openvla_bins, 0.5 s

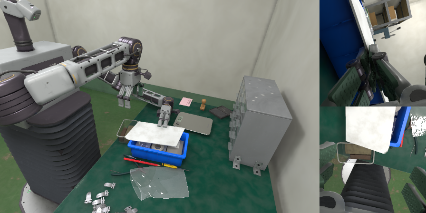R -125 -27 793, -5 85 53, -35 48 -80, 112. L 14 102 946, -17 52 -84, 5 -85 -53, 2. Camera 667, 5 -85 -53

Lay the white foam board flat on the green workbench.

128 128 128 128 128 128 255 131 104 130 128 128 128 1
